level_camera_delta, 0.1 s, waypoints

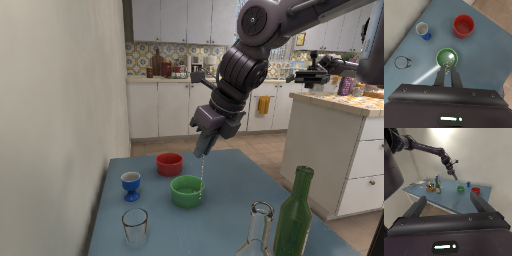R 434 60 815, -63 11 -77, -77 4 64, 110. L 30 199 448, -30 91 30, 71 0 70, 14. Camera 354, 1 31 95, 100 -3 0

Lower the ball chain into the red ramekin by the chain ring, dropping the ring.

R500500500500500500500 L500494500500500500497
